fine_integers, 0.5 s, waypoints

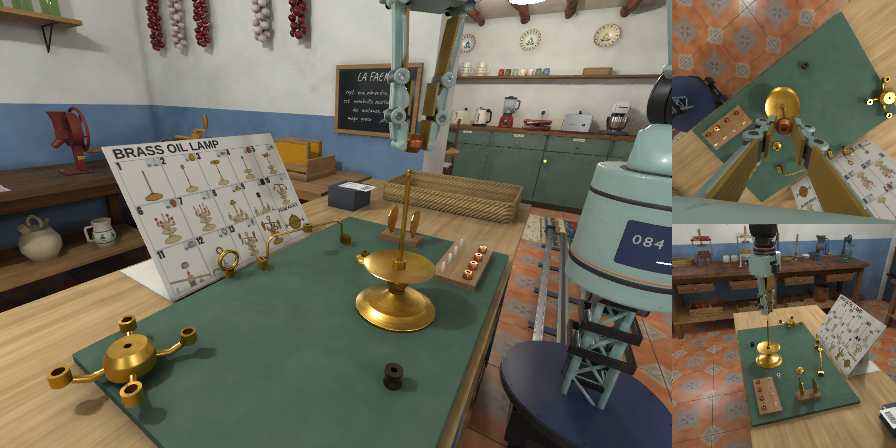R 707 -434 315, 2 -1 -100, 70 -71 2, 29. Camera 1181 -260 355, -79 -50 -35, -55 84 3
70653,-43350,31530,28899,11903,205,2878

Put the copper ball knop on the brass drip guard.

70681,-43334,29773,29046,11962,-20,2058
